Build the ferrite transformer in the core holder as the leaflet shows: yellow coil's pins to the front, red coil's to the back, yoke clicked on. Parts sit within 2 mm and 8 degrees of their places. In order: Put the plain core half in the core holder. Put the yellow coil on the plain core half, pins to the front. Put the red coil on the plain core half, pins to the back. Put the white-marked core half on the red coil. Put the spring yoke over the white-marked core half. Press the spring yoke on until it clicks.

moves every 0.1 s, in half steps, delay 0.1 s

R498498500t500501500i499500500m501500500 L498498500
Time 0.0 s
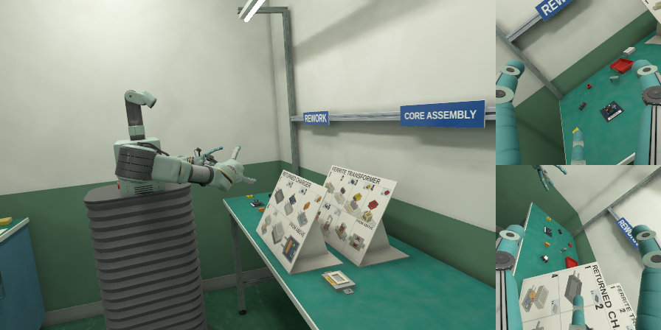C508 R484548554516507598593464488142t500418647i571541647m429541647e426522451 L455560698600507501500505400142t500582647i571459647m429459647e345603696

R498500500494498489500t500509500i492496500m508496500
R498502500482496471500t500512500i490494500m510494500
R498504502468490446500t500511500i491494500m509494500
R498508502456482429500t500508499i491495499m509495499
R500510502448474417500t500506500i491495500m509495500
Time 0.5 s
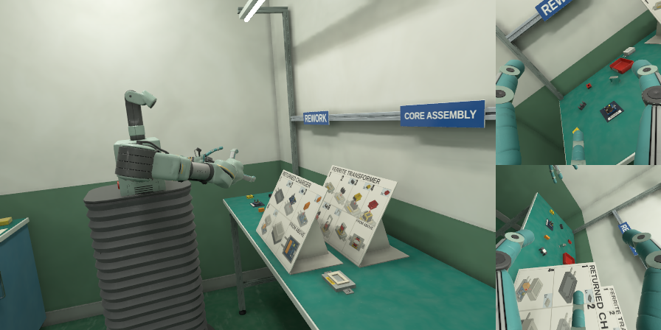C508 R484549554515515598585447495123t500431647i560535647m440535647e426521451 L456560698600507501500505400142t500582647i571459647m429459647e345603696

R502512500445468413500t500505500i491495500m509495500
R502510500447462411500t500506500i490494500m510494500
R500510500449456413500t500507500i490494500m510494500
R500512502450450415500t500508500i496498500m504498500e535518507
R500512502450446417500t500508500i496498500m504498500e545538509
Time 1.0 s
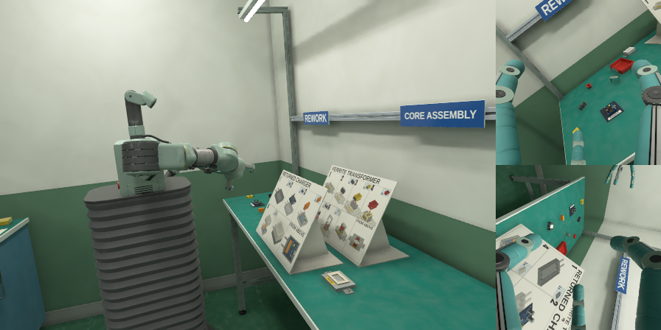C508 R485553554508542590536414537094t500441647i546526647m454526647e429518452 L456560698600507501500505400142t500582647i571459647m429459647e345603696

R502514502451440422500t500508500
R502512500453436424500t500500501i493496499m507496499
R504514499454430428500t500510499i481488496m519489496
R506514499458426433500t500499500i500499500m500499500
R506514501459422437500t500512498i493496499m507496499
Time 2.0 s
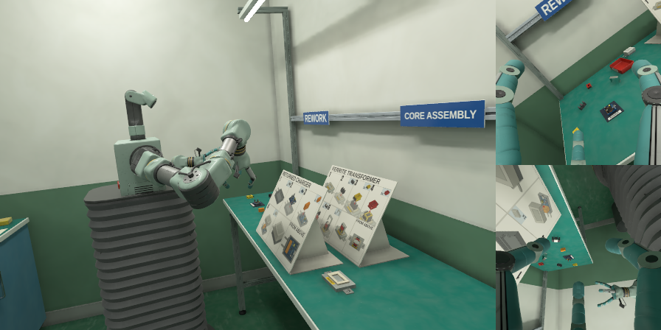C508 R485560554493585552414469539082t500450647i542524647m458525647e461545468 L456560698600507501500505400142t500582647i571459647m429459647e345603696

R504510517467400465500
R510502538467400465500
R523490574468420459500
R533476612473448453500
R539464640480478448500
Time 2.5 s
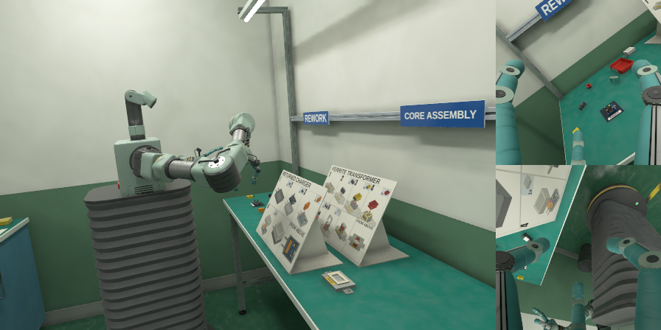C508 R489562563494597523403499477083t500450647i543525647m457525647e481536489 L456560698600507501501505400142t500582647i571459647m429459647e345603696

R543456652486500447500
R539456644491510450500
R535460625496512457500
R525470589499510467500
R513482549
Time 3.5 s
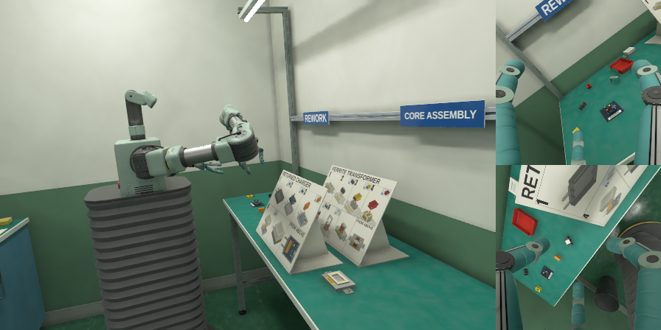C508 R499553593529594516407532480083t500450647i543525647m457525647e493522520 L455560698600507501500505400142t500582647i571459647m429459647e345603696

hold
R498496498
hold
R497496495
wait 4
B502500504
B507500513
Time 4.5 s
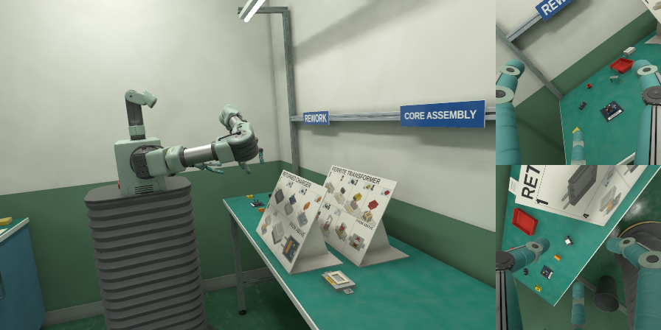C508 R498553593529594516407532480083t500450647i543525647m457525647e493522519 L455560698600507501500505400142t500582647i571459647m429459647e345603696

R500498500 B513500526
B520500539
B527500550
B532501560
B536501569
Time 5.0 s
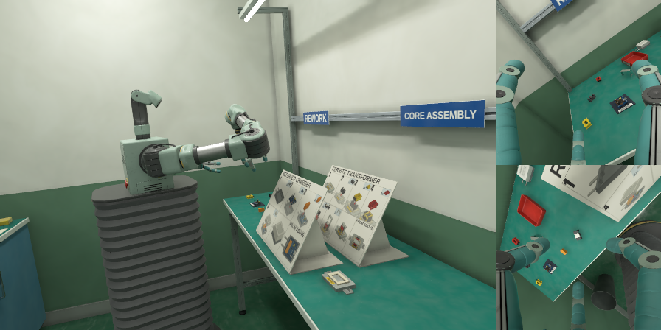C508 R504553609527594519410532470083t500450647i543525647m457525647e507523535 L450560709599507511511505401142t500582647i571459647m429459647e341603695

B539501575
B540501578
B541502579
B540502577
B539502574
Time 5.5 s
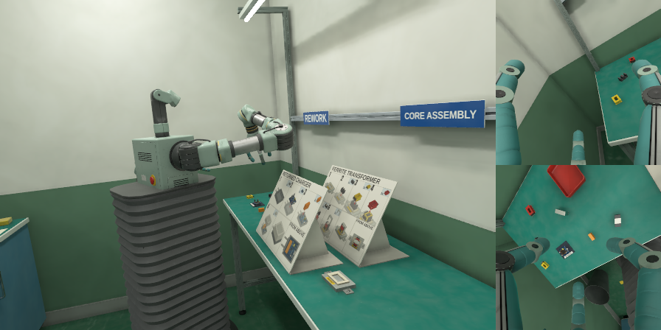C508 R512553651521594525421532447083t500450647i543525647m457525647e534522581 L433560733592507538537505407142t500582647i571459647m429459647e331603690

B535501568
B531501560
B526500550
B520500538
B513500525
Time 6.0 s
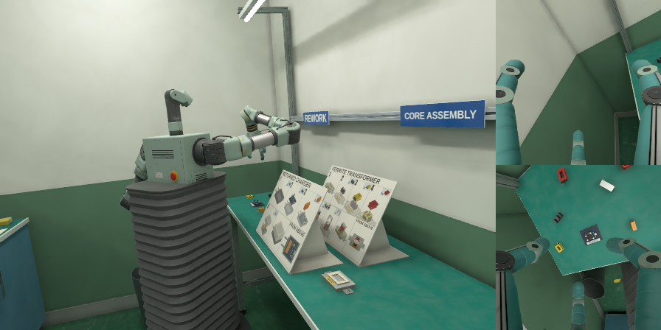C508 R509553689515594529436532430083t500450647i543525647m457525647e547522625 L413560750581507558558505419142t500582647i571459647m429459647e324603684

B506500512
hold
hold
hold
hold
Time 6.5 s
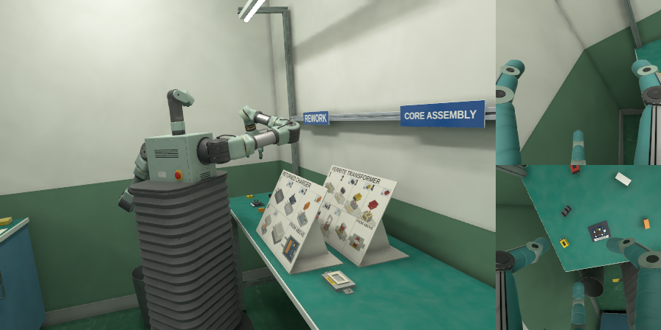C508 R507553695513594530439532427083t500450647i543525647m457525647e548522634 L409560752578507562562505421142t500582647i571459647m429459647e323603682

hold
L500498500
hold
hold
hold
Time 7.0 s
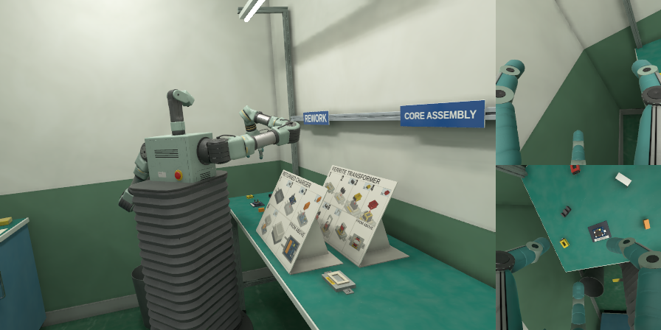C508 R508553696513594530439532427083t500450647i543525647m457525647e548522634 L409560752578507562562505421142t500582647i571459647m429459647e323603682

hold
hold
R505520511506484492500
R512546527509466483500
R526580545509446472500
R537602553504430466500
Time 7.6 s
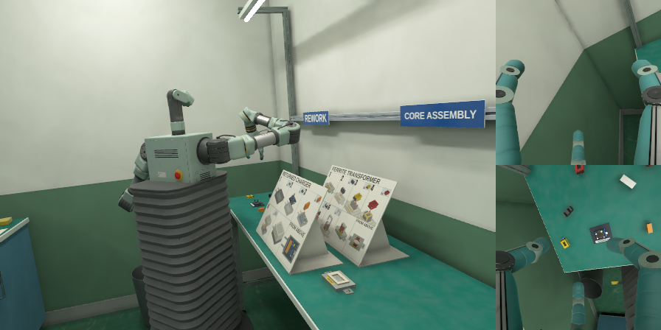C508 R508556697514593533445535424083t500450647i543525647m457525647e548524634 L409560752578507562562505421142t500582647i571459647m429459647e323603682

R545616559497422462500
R548622562493418460500
R549624564490416460500
R548624565487416460500
R546624564486416459500
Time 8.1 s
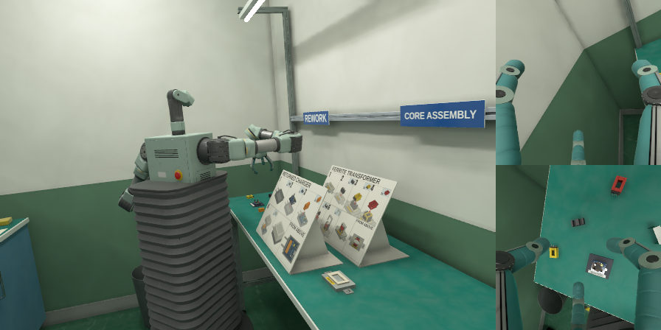C508 R517578710518590540500541409083t500450647i543525647m457525647e549536632 L409560752578507562562505421142t500582647i571459647m429459647e323603682

R546622561487420460500
R542606554490428463500
R536586543491442470500
R522554526495462480500
R511526512
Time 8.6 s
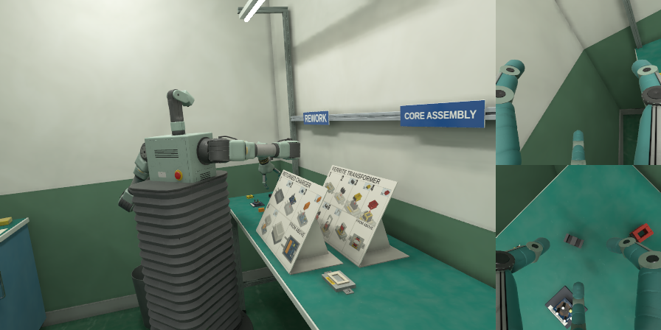C508 R525602722520589542556525421083t500450647i543525647m457525647e547545636 L409560752578507562562505421142t500582647i571459647m429459647e323603682

hold
hold
hold
Ri491495500m509495500
Ri488493500m512493500
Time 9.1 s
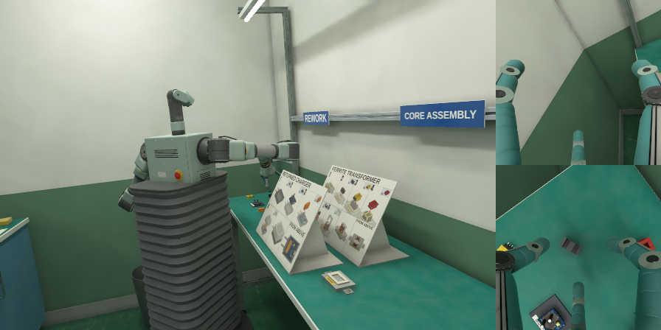C508 R527605724520588542563521426083t500450647i543525647m457525647e546546637 L409560752578507562562505421142t500582647i571459647m429459647e323603682

Ri488493500m512493500
Ri488493500m511493500
Ri490494500m510494500
hold
hold
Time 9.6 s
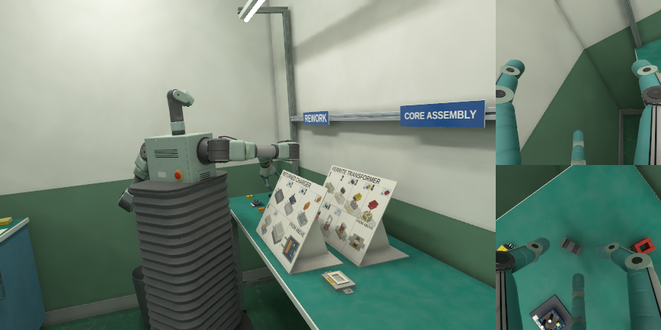C508 R527605724520588542563521425057t500450647i526515647m474515647e546546637 L409560752578507562562505421142t500582647i571459647m429459647e323603682

hold
hold
R504514507480500508500
R508528514460500519500
R509542521447500525500
R509544521446500527500
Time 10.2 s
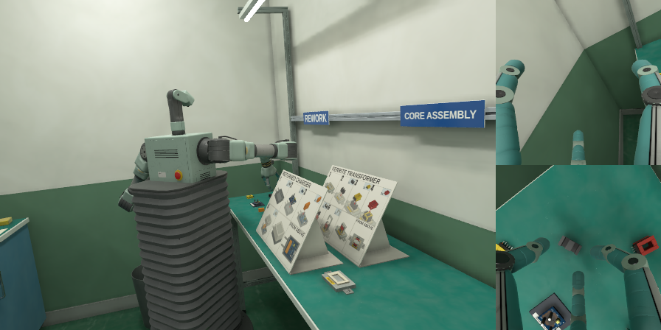C508 R528609725515594531562515423053t500450647i523513647m477513647e545545640 L409560752578507562562505421142t500582647i571459647m429459647e323603682

R508546520450498525500
R505548514460498522500
R501552507474500513500
R501544501487500507500
R501528499
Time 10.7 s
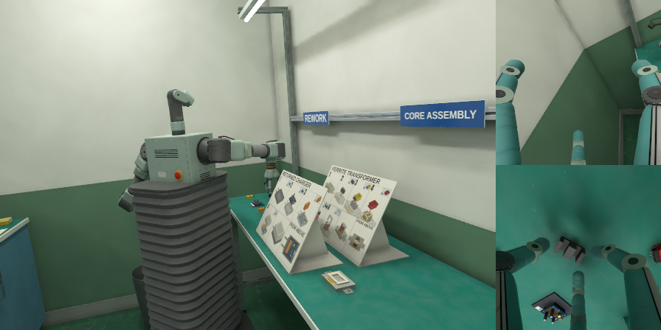C508 R528619728500600501561501421053t500450647i523513647m477513647e532546657 L409560752578507562562504421142t500582647i571459647m429459647e323603682

hold
R502502496
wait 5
R502496496
hold
hold
hold
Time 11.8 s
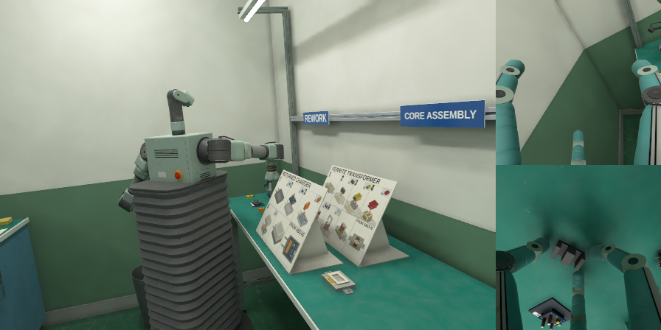C508 R529622728500600500562500421053t500450647i523513647m477513647e530548659 L409560752578507562562505421142t500582647i571459647m429459647e323603682

Rt500505500i495497500m505497500
hold
Rt500505500i494497500m505497500
Rt500505500i494497499m506497499
Rt500505500i494497500m505497500
Rt500505500i495497500m505497500
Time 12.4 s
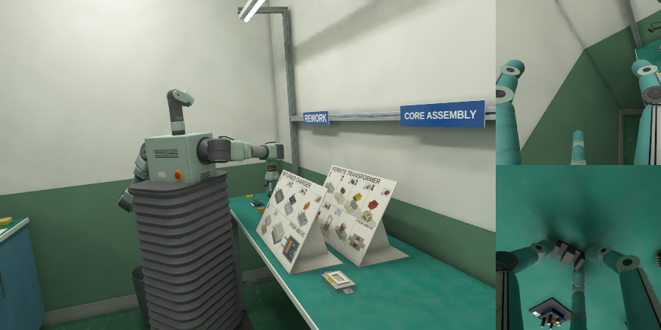C508 R529622728500600500562500421040t500456647i517510647m482510647e530548659 L409560752578507562562505421142t500582647i571459647m429459647e323603682

Rt500501499i499499499m501499499
Rt500504499i495497497m506496497
Rt500508498i491495494m510494494
Rt500510499i489494494m512493494
Rt500510498
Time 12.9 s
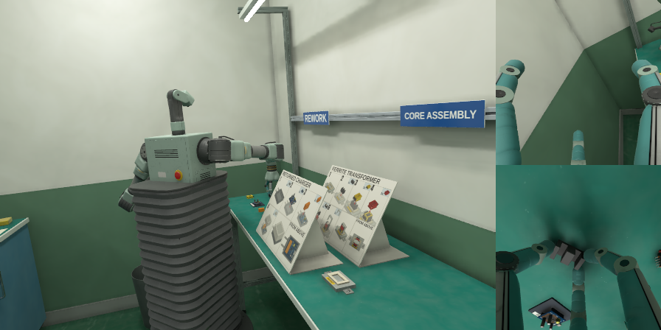C508 R529622728500600500561500421035t500457646i515508646m485509647e530548659 L409560752578507562562505421142t500582647i571459647m429459647e323603682

hold
Rm510493494
hold
hold
R500482497
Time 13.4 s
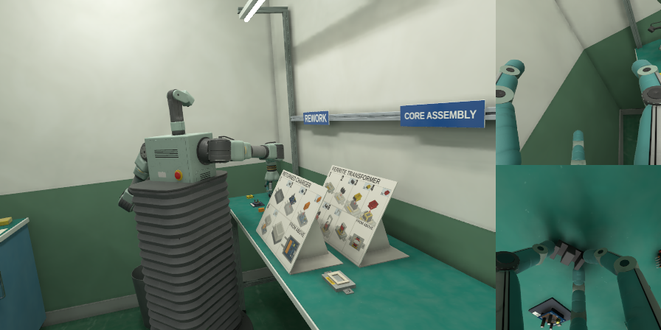C508 R529622728500600500562500421034t500458646i514508646m485509646e530548659 L409560752578507562562505421142t500582647i571459647m429459647e323603682

R500466494
R502436484501502499500
R507414466500506497500
R516400433503512494500e563446432
R524400400506518492500
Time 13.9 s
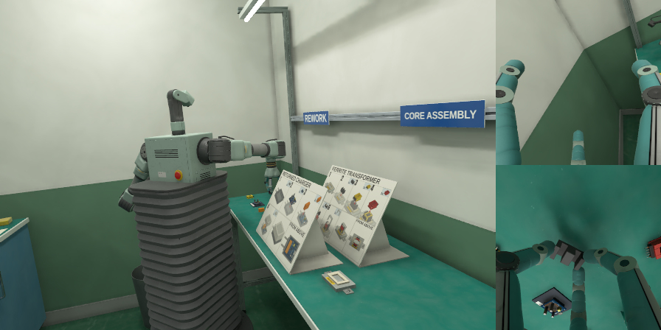C508 R529614727501600501561500421034t500458646i514508646m485509646e533543656 L409560752578507562562505421142t500582647i571459647m429459647e323603682

R530404372509522489500
R532406359510526488500
R534408352510526488500
R534408352510526488500
R534408352512526489500
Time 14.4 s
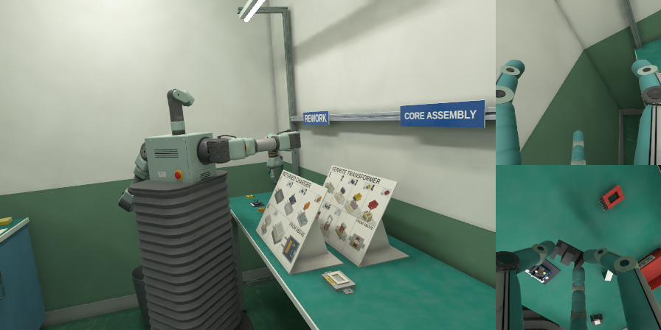C508 R535595703509599506548501413034t500458646i514508646m485509646e550532632 L409560752578507562562505421142t500582647i571459647m429459647e323603682

R534408352512526489500
R534408352512526489500
R534408352512526489500
R534408352513526490500
R534408352514526489500
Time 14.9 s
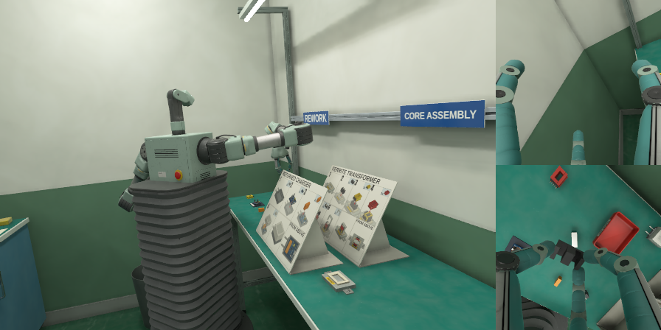C508 R543577674519597513532506406034t500458646i514508646m485509646e557523601 L409560752578507562562505421142t500582647i571459647m429459647e323603682

R534408352514526489500m509492495
R534410352514526489500
R532410354514526492500
R532412351516528493500
R530420348514532495500
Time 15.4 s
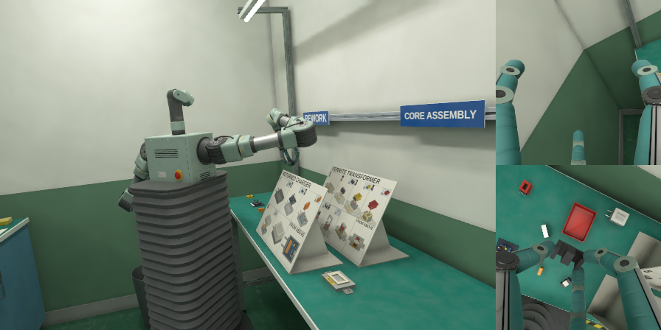C508 R550559645529594519516515402034t500458646i514508646m485509646e553522569 L409560752578507562562505421142t500582647i571459647m429459647e323603682

R527432342514538498500
R523450338514546500500
R519466334514554506500
R516480331514562509500e424548393 Le500500503
R515490329512566510500e406526383
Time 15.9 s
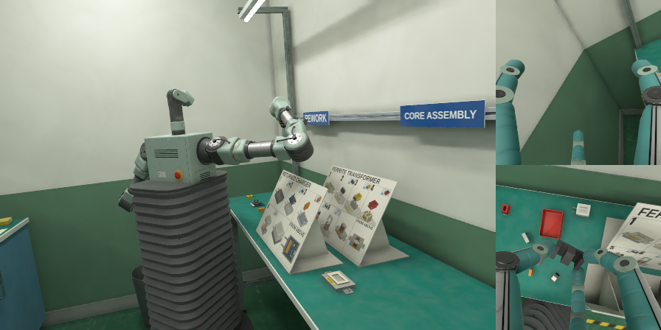C508 R556546613536591520489526404034t500458646i514508646m485509646e543532545 L409560752578507562562505421142t500582647i571459647m429459647e323603682

R513492325511568509500e385504375
R513492322511568506500e369490379
R512492323511568506500i491494495e362482389
R510492333511566503500e364476406
R506492376507550502500e396476439
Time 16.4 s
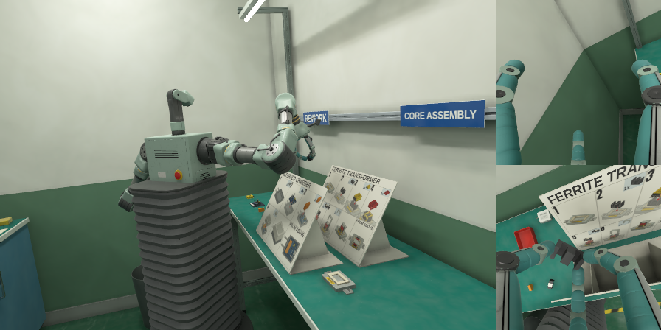C508 R560545578537592512446532422035t500458646i514508646m485509646e520536521 L409560752578507562562505421142t500582647i571459647m429459647e323603683

R502494429504528499500e439486467
hold
hold
hold
hold
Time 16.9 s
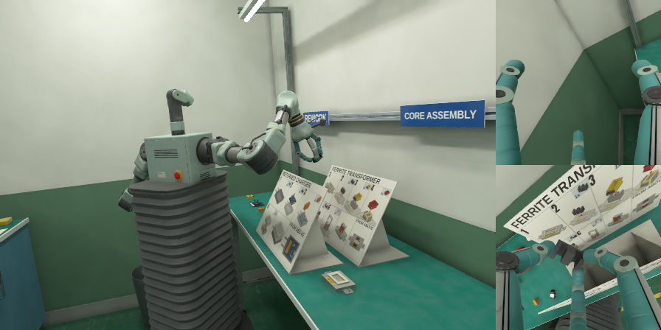C508 R561545563539592507431534437034t500458646i514508646m485509646e507533513 L409560752578507562562505421142t500582647i571459647m429459647e323603683

hold
hold
R496496501
hold
R496496501
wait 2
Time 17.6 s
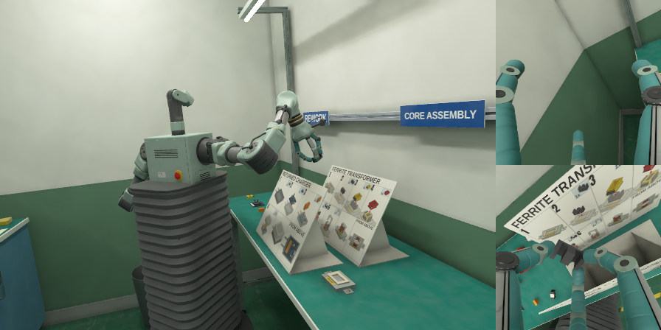C508 R561545563539592507431534437034t500458646i514508646m485509646e507533513 L409560752578507562562505421142t500582647i571459647m429459647e323603683

R500498445504522502500e457490480
R506496390510542502500e419482467
R510496345514560500500t500510498i492495496m510493495
R509494329516566499500
R510494328516568496500
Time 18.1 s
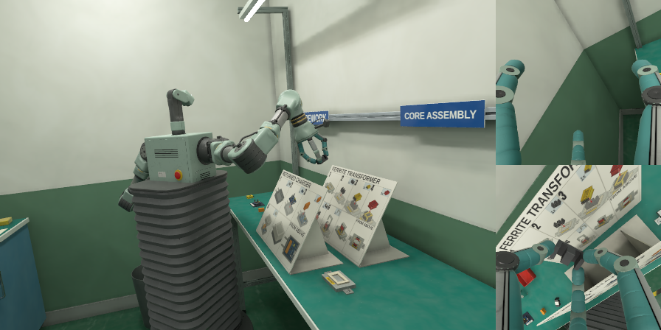C508 R563545547539592503418536455035t500458646i514508646m485509646e498531509 L409560752578507562562505421142t500582647i571459647m429459647e323603682

R512494329514568495500e444506484
R512496329514566495500e461506490
R513496328514566495500e472506494
R512496326516568493500e483502497
R512496326514568492500e500496500
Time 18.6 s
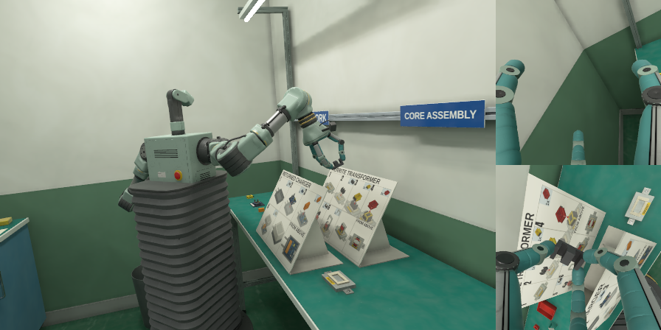C508 R566544512541591495409541501035t500458646i514508646m485509646e486532505 L409560752578507562562505421142t500582647i571459647m429459647e323603683

R510496328514568489500e507494502
R512498329514566489500e515484505
R513498331514566489500e527466508
R512506335517568489500e539460512
R502538357520572495500e543474514
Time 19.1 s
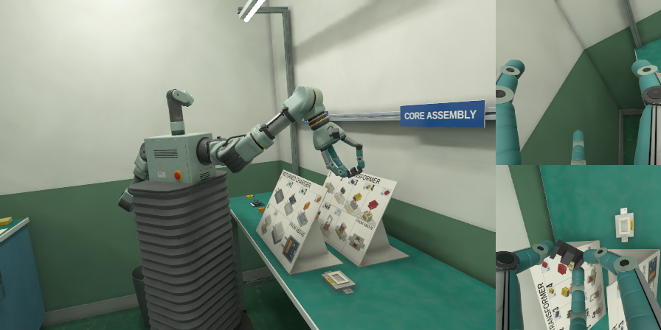C508 R569544476542590486423543547035t500458646i514508646m485509646e488529506 L409560752578507562562505421142t500582647i571459647m429459647e323603683

R493578391524572502500e542492512
R482616449527564513500e522520506
R475638499526552519500
R468648536525542526500
R465652553525538529500
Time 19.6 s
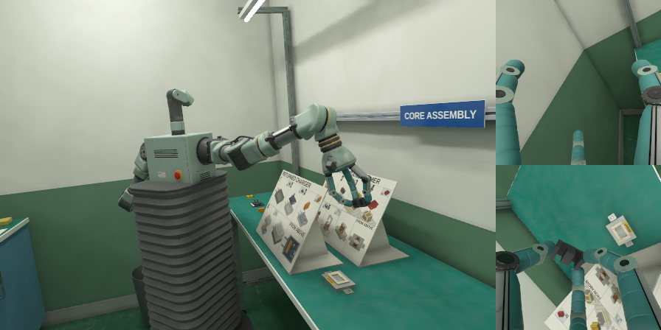C508 R566563461530594486450528582035t500458646i514508646m485509646e494528507 L409560752578507562562505421142t500582647i571459647m429459647e323603683

R463652560523536530500
R463654560523534530500e499560501
R466656557519532529500e501558504
R469652551516530529500e510556510
R476636539511522520500e510554510
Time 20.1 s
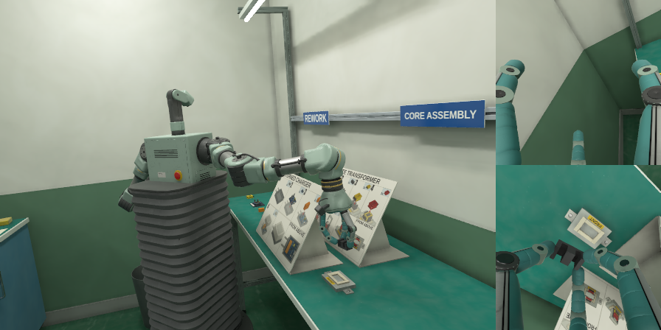C508 R558596472507600496468506595035t500458646i514508646m485509646e492542507 L409560752578507562562505421142t500582647i571459647m429459647e323603683

R487612524507514513500e512548513
R493574510e510536510
R496538504
hold
hold
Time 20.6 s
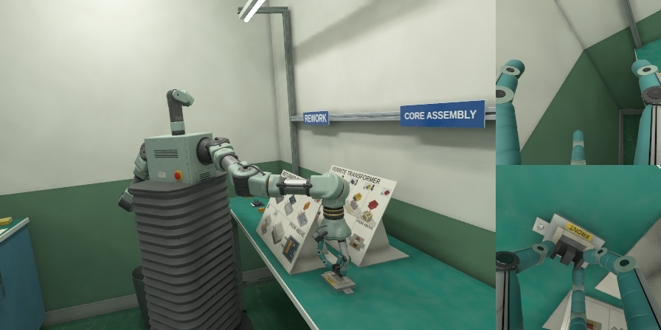C508 R556615476499600500476500597035t500458646i514508646m485509646e495551509 L409560752578507562562505421142t500582647i571459647m429459647e323603683

R499498501
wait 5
R499496501
hold
R500496503
hold
R499496501
hold
hold
R494502503500498500500
R491506503500496500500
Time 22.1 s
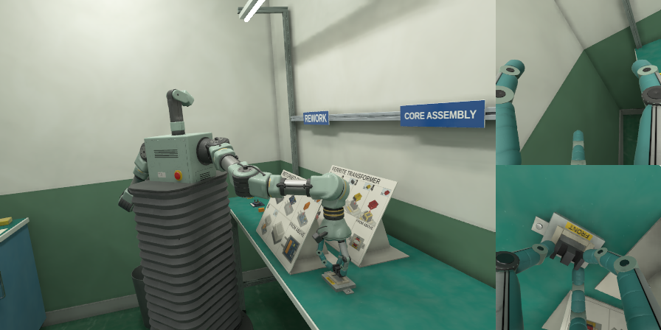C508 R556615476500600500476500597035t500458646i514508646m485509646e495552509 L409560752578507562562505421142t500582647i571459647m429459647e323603683

R491512503i493496497m510492494
R494514500
R497516500
R497516500
R499512501
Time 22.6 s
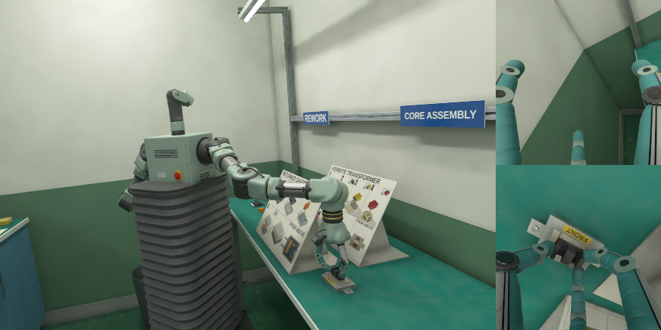C508 R555618477499600500474500597035t500458646i515508646m485508646e494553509 L409560752578507562562505421142t500582647i571459647m429459647e323603683

hold
R499500501
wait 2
R499498501501500499500t500505499i496498498m505496497
Rt500499500i499500500m500500501
R499496501t500499500i501501500m499501500
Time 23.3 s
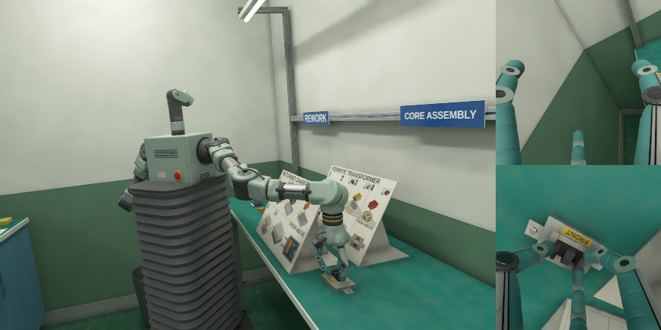C508 R555619477500600500474500597035t500457646i515508646m485509646e494554510 L409560752578507562562505421142t500582647i571459647m429459647e323603683

R499494501t500498500i503501500m498501500
R497484500t500497500i504502500m497502499
R499468499t500492500i510506500m489506500
R500438497t500484500i524514500m476514500
R502406496500498497500i524514500m476514500
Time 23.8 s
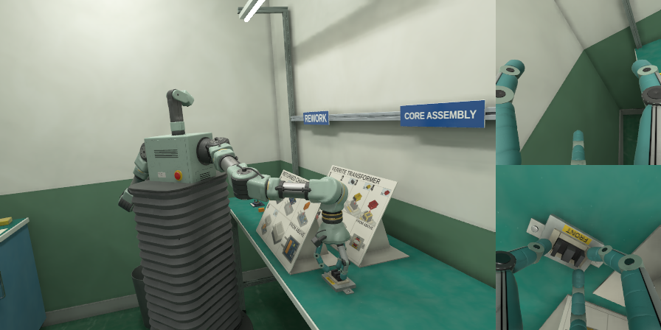C508 R555617477500600500474500597050t500451646i522512647m478513646e493553509 L409560752578507562562505421142t500582647i571459647m429459647e323603683

R505372490502494493500t500494500i518511500m483510500e495426486
R509346483503490492500t500502500e503412492
R512332478506488489500t500505500
R516328476505486487500t500506500
R516328476505486487500t500507500
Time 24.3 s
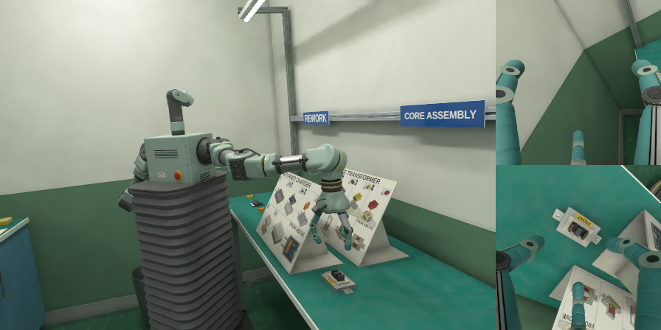C508 R557590473505600502470499595087t500444646i543525647m457525647e493538507 L409560752578507562562505421142t500582647i571459647m429459647e323603683

R516334476505486487500
R513362482503488489500
R510398488503490492500
R507424493502494493500
R504436493502494493500
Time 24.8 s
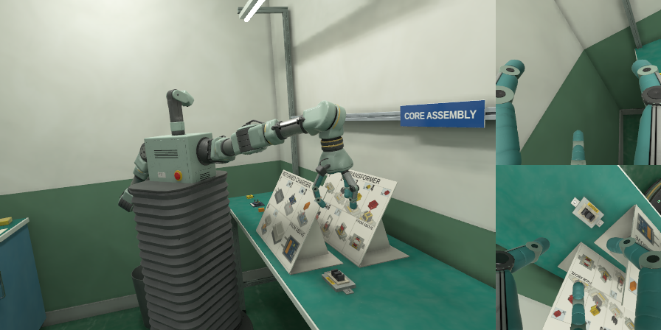C508 R560561470512599506461499592083t500450647i543525647m457525647e501517511 L409560752578507562562505421142t500582647i571459647m429459647e323603683

R504438493
R504440496500492494500
R505440511500486494500
R505440528500478492500
R503440538500474492500
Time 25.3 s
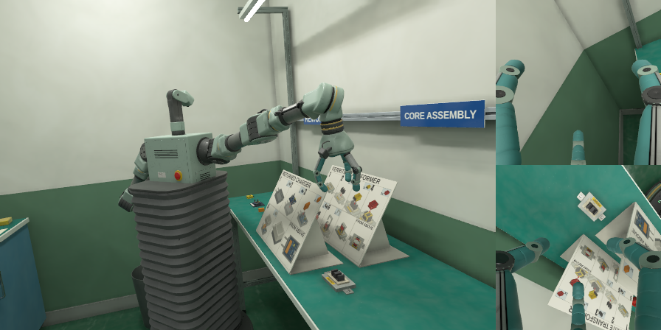C508 R562550470515599507456500590083t500450647i543525647m457525647e510510518 L409560752578507562562505421142t500582647i571459647m429459647e323603683

R502440542499472490500
R501454554497468491500
R502472569497464491500
R502488584496460490500
R500496591496456490500e429522468
